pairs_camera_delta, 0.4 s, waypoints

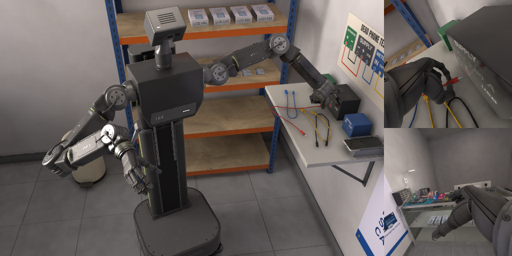R -111 149 1019, 81 58 5, -18 33 -93, 81, tips 13 -10 103, 18 89 104, 3 90 105, -11 90 102, -24 88 86. L 648 -107 1747, 30 75 59, 9 60 -80, 1, tips 14 -28 91, 19 -46 92, 6 -38 53, -9 -36 47, -18 -36 42. Base. Camera 1026, -4 -80 -60

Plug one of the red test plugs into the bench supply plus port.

R: position x=+0 y=+0 z=+0 rotation rx=+0.0 ry=+0.0 rz=+0.0 | L: position x=+4 y=+0 z=+1 rotation rx=-0.9 ry=-4.4 rz=-1.0 grip=-1 thumb thumb_x=+1 thumb_y=-8 thumb_z=-4 index index_x=-1 index_y=+8 index_z=-5 middle middle_x=+0 middle_y=+0 middle_z=+0 ring ring_x=+0 ring_y=+1 ring_z=+0 little little_x=+0 little_y=+0 little_z=+0
